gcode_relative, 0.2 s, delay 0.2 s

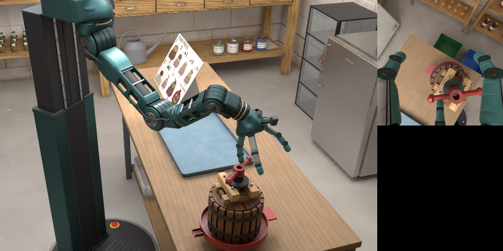R 739 -46 333, 47 -6 -88, -60 -75 -27, 148, tips 0 -84 152, 72 42 153, -76 44 151. Base. Camera 1107 -1163 1143, -42 75 -52, 86 50 2

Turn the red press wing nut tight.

G91 G1 X13.2 Y-32.3 Z-0.5
M100 (middle) 1.2 -0.6 0.9
